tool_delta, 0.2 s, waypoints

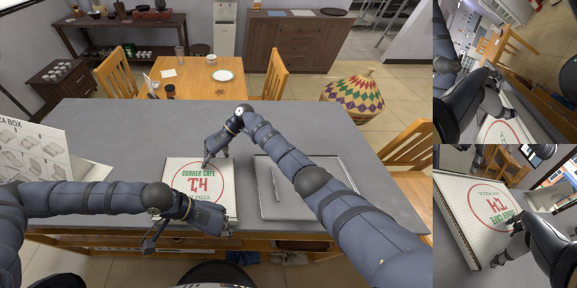R -8 584 395, -12 99 -7, -85 -14 -51, 68, tips 15 -12 123, 15 98 126, 6 44 74, -10 40 66, -21 39 59. L 2 562 147, 26 94 21, -90 15 42, 51, tips 15 -1 124, 15 -92 125, 6 -43 74, -10 -40 66, -21 -39 59. Base. Camera 639, 0 77 64, 100 0 0

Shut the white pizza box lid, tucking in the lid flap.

R499500503501500501498t501501500i500497501m500500500r500500500l500499500 L493505491499498501501t499500500r500500500l501500500 B500500500
